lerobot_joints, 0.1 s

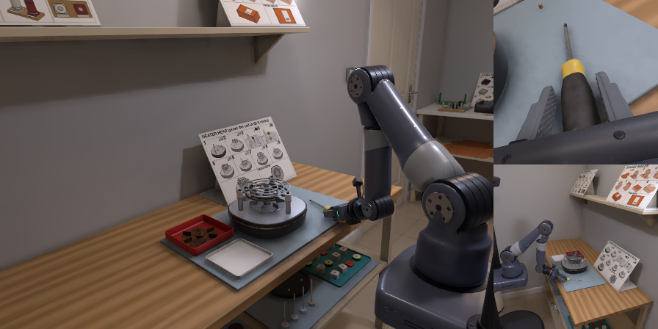R joints 22 56 128 0 -67 0, 457 -163 27, 82 -34 -46, -38 -92 1, 46. Torso joints 539. Base. Camera -108 803 571, 67 -67 -31, -72 -69 -5
{"j1.pos": 22.2, "j2.pos": 56.2, "j3.pos": 128.2, "j4.pos": 0.4, "j5.pos": -67.3, "j6.pos": -0.4, "grip.pos": 42, "t1.pos": 539.1, "forward.pos": 0.0, "left.pos": 0.0, "turn_left.pos": 0.0}

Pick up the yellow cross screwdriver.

{"j1.pos": 22.4, "j2.pos": 65.0, "j3.pos": 127.2, "j4.pos": 0.1, "j5.pos": -84.7, "j6.pos": -0.1, "grip.pos": 42, "t1.pos": 539.1, "forward.pos": 0.0, "left.pos": 0.1, "turn_left.pos": 0.0}
